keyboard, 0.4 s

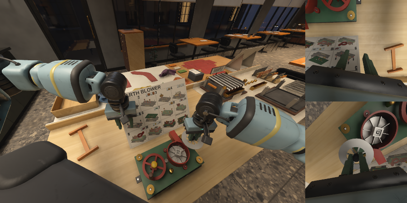R 188 436 249, 1 100 1, -100 1 -6, 17. L -121 383 278, 0 100 0, -98 0 -18, 40. Base. Camera 560, 0 65 76, 100 0 0

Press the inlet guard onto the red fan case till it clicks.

R> a61 r5 s42 q5 x16 L> a12 r5 w12
